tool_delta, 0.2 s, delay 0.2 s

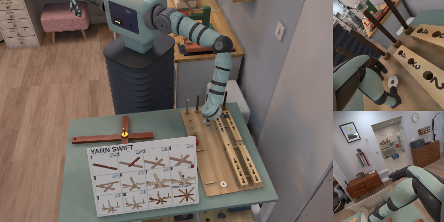R -320 590 1159, 75 42 -52, -56 -4 -83, 81, tips 13 -10 103, 18 89 104, 3 90 105. L 199 1165 1066, 0 100 0, 14 0 -99, 23, tips 13 -15 91, 13 -64 91, 5 -37 62. Base. Camera 1185, 0 72 70, 100 1 0

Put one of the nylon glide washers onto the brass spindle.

R500500500500500500500 L499500516500501500492t501495500i501507500m500500499 B500500500
